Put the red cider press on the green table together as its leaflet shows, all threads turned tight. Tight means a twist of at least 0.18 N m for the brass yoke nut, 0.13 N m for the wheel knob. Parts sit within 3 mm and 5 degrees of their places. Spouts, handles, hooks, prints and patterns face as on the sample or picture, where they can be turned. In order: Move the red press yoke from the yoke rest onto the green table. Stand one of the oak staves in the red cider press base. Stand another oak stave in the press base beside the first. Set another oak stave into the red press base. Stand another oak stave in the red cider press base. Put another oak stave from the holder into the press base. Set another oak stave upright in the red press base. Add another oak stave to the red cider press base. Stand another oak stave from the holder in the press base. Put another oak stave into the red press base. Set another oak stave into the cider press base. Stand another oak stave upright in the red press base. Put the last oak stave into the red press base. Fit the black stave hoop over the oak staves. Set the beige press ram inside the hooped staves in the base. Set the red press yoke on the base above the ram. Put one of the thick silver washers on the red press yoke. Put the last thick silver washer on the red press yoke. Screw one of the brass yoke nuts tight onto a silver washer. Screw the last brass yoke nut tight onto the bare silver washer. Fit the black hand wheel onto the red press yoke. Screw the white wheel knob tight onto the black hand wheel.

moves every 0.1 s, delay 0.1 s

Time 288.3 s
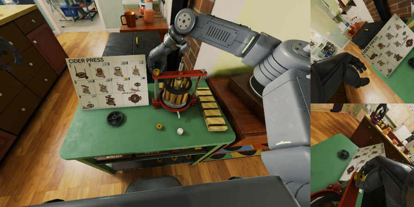C551 R501576355500600500400500503020t512524604i517557605m503556605r489553602l477554591e580541309 L389550328500600500489500401020t512477605i520445606m505444605r492467556l482467550e369541241 E494552

hold
R500499499500507500500
R500499499500515500500e507490495
R500499499500521500500
R501499499500523500500
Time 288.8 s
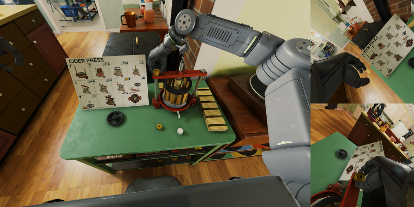C551 R501576355500600500401500512020t510524604i517557605m503556605r489553602l477554591e581540309 L389550328500600500489500401020t512477605i520445606m505444605r492467556l482467550e369541241 E494552

R501499500501524500500
R501499500501524500500t508526490
R501499500501524500500
R501499500500524501500
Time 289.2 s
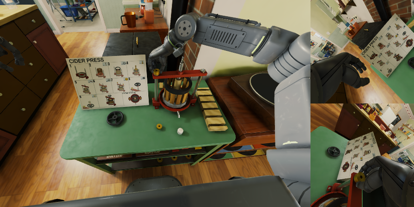C551 R501576355500600500407500538020t509524604i518557605m503556605r489553602l477554591e584536307 L389550328500600500489500401020t512477605i520445606m505444605r492467556l482467550e369541241 E494552

R501499500500524501500
R501499500500523500500
R501499500500519500500t510526490m500492497
R501499501500514500500e497489498
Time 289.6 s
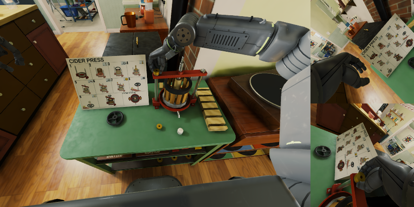C551 R501576355500600500420500560020t508524604i518557605m503557605r489553602l477554591e585532305 L389550328500600500489500401020t512477605i520445606m505444605r492467556l482467550e369541241 E494552

R501499501500511500500
R502499501500510500500t512527489i499486496
R502499501500509500500
R502499501501509500500
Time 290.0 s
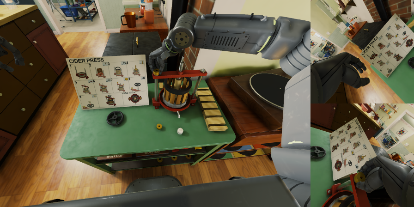C551 R501576355499600500428500570020t508524604i519556605m503557605r489553602l477554591e584529305 L389550328500600500489500401020t512477605i520445606m505444605r492467556l482467550e369541241 E494552

R501500499500499500500t514527489
hold
hold
hold
